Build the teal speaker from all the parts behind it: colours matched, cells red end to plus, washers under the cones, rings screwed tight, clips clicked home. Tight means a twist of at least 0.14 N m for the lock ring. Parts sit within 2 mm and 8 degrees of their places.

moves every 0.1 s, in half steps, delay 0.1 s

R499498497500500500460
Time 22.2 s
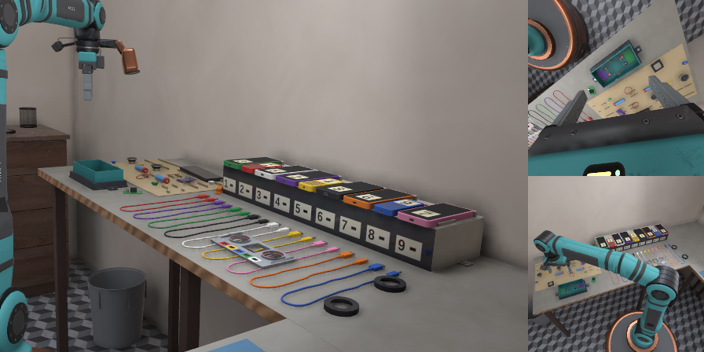C512 R376528641500600500472500596110

R504504493500494500460
R512516489500484500460
R530538476500464500460
R551562462500444500467
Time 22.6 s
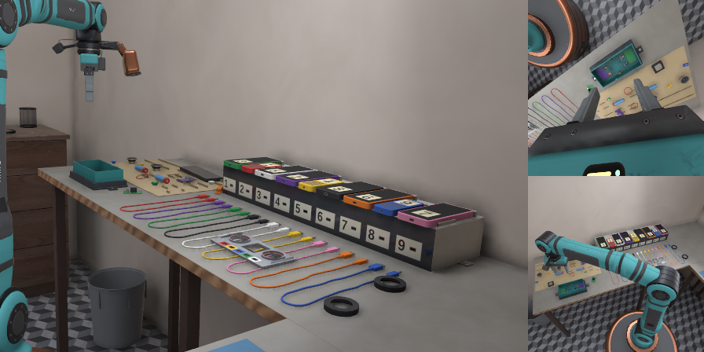C512 R378530640500600500466500594051

R569584449500424500500
R580596440501412498500
R584604438501404498500
R586606437501402498500
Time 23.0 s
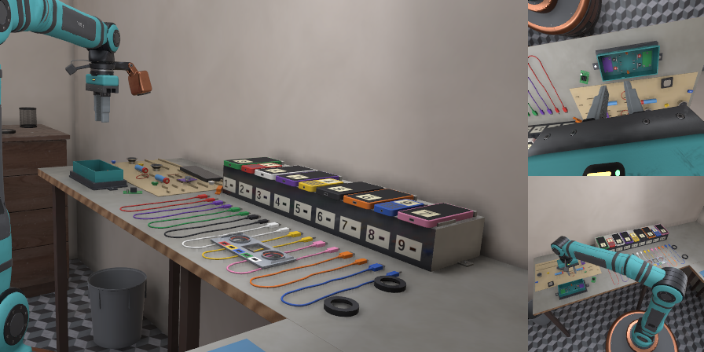C512 R391546632500600500427500568029

R586608437498402499500
R588608438498402499500
R581600441501408498500
R573590447501418498500
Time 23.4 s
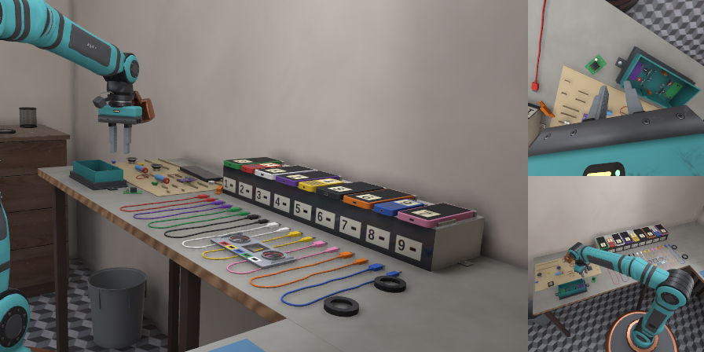C512 R407566621500600499401500513029

R551574462501440498500
R530558476498464499500
R512536489
R503516495
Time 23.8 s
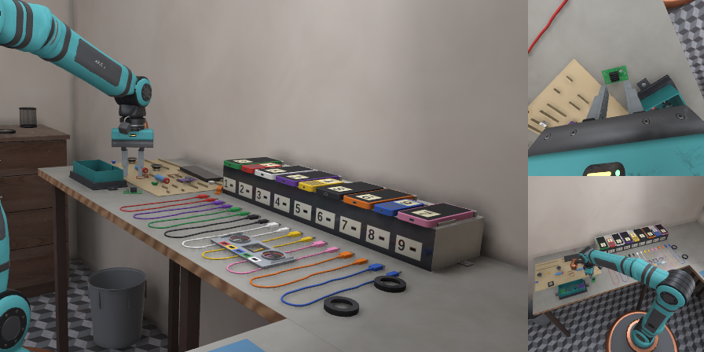C512 R415580615501600499402500478029

hold
hold
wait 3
R498494496
hold
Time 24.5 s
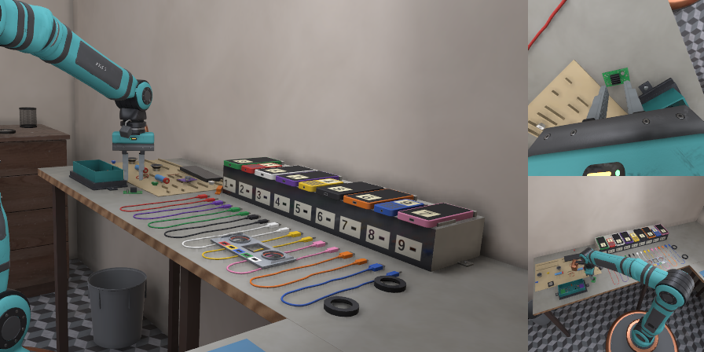C512 R416581615501600499402501478029

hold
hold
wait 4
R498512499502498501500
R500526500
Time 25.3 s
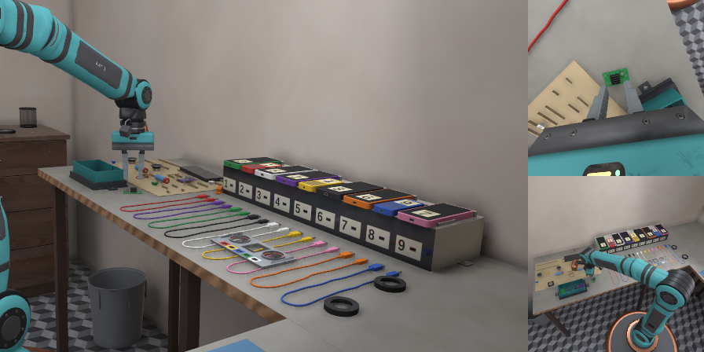C512 R416581614501600499402501478029

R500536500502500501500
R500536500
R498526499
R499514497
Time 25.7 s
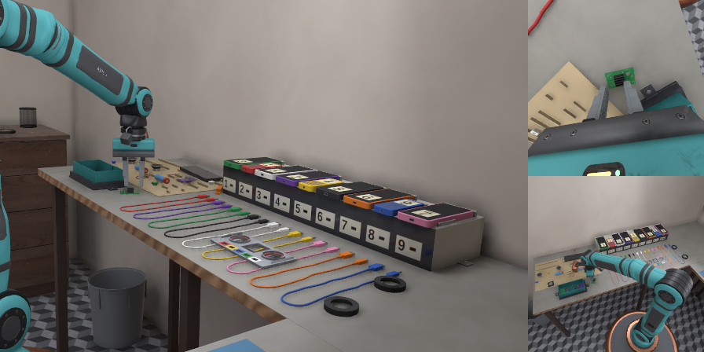C512 R416586615500600500403500478029

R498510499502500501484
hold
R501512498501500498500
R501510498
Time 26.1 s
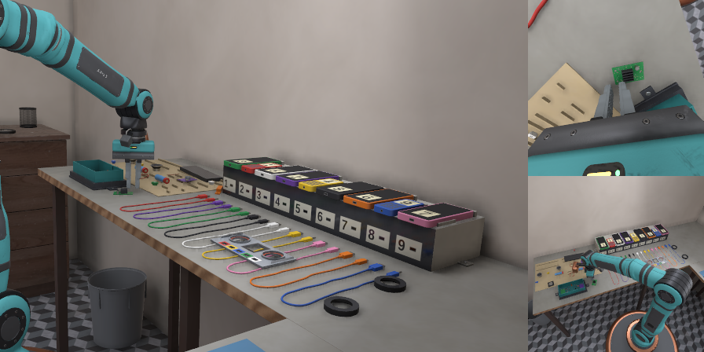C512 R415587615499600500403499478013

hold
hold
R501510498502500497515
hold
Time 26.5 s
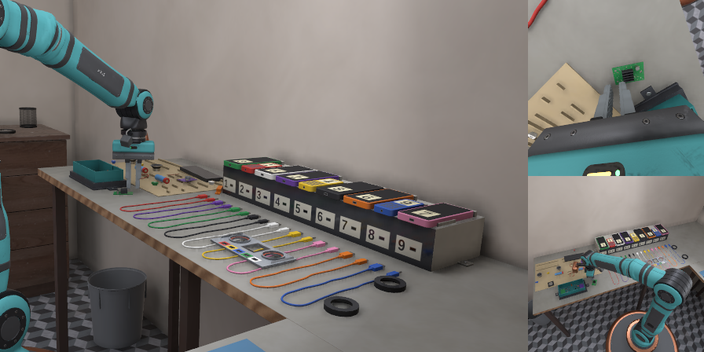C512 R415587615499600500402499478013

hold
hold
R498502499
R498488499
R497474498
